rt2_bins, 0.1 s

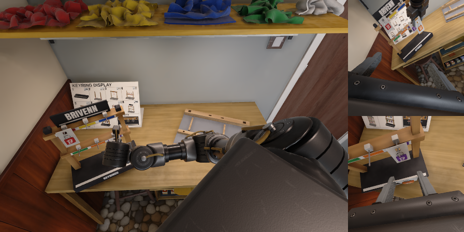R 555 -176 196, 57 -21 -79, -36 -93 -1, 51. L 341 138 268, 75 -59 -30, -59 -40 -70, 110. Base. Head -45 46. Camera 107 -57 825, 49 -49 -72, -71 -71 0

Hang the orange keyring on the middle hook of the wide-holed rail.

0 139 142 129 127 128 130 141 128 128 128 128 128 128 0 128 128 128 128 128
